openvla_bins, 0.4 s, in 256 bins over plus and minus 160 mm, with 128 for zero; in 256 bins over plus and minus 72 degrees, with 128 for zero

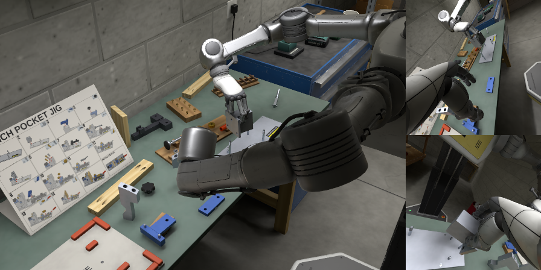R 114 -59 1410, 9 89 45, 48 35 -80, 35, tips 14 25 134, 25 76 135, 8 75 135, -11 46 60. L 3 125 1099, 0 81 59, 3 59 -81, 71, tips 12 -8 134, 26 -94 136, 6 -95 135, -11 -43 72. Base. Camera 1806, 0 -81 -59

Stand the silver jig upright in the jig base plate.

133 123 139 115 177 136 47 128 128 129 128 128 128 128 128 128 128 128 128 128 128 128 128 128 128 134 128 127 128 128 129 127 128 131 128 128 128 128 128 128 128
